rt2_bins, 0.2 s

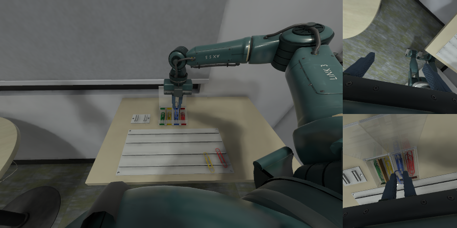R 496 -217 83, 0 2 -100, -38 -93 -1, 15. L 389 395 374, 0 0 -100, 0 -100 0, 110. Base. Head -22 44. Camera 105 -31 444, 67 -27 -69, -38 -93 0

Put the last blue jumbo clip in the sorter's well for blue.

0 127 129 114 128 128 128 226 128 128 128 128 128 128 0 128 128 128 128 128
